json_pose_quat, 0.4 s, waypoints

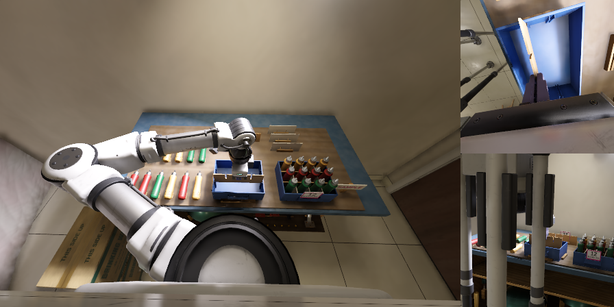R 547 -26 914, 0 -1 -100, 100 -1 0, 2. Base. Camera 245 1 1442, 61 1 -79, 2 -100 0
{"arm": {"position": [0.547, -0.026, 0.914], "rotation": [0.005, 0.712, 0.702, -0.004], "gripper": 0.002}, "base": [0.000, 0.000, 0.000]}

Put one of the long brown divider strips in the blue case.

{"arm": {"position": [0.547, -0.027, 0.878], "rotation": [0.000, 0.712, 0.702, -0.001], "gripper": 0.000}}
